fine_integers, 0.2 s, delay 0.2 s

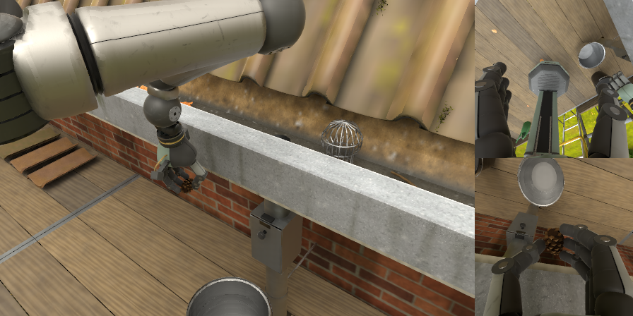R 442 -372 788, 18 -8 -98, 42 91 0, 24, tips 0 -21 145, 23 17 146, 0 21 147, -23 15 145. L 559 -27 1086, 0 0 -100, 0 -100 0, 126, tips 0 76 145, 23 -74 147, 0 -74 147, -23 -74 147. Camera -295 -461 1352, 82 -4 -57, -9 -99 -6
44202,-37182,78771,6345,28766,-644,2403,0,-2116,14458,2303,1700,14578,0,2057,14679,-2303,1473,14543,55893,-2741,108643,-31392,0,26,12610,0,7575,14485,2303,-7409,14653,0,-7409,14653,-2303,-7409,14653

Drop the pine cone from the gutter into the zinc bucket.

43227,-38779,69263,6453,29081,-501,927,0,-1202,14153,2303,1245,14419,0,996,14375,-2303,1346,14503,55897,-2720,108630,-31402,-4,24,12610,0,7575,14485,2303,-7409,14653,0,-7409,14653,-2303,-7409,14653
